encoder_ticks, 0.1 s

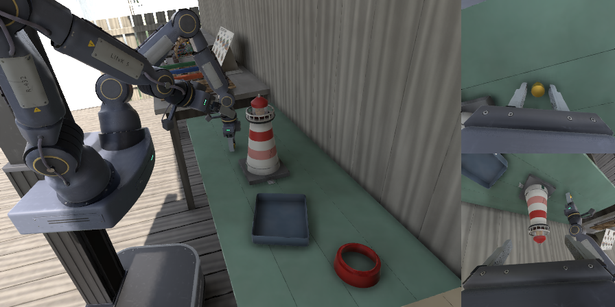R joints -11 15 15 129 -28 -3 -2, 426 7 334, 53 58 -61, -74 67 0, 110. L joints 12 53 -14 100 -21 22 -8, 445 331 24, 1 0 -100, 11 99 0, 45. Torso joints 535. Base. Camera 504 -783 661, -5 85 -52, 99 0 -10
1928,2223,2220,3521,1728,2010,2025,110,2190,2652,1887,3183,1814,2295,1958,45,535,0,0,2048

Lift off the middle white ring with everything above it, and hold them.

1929,2222,2221,3522,1728,2009,2025,110,2176,2593,1888,3220,1814,2300,1957,53,535,0,0,2048
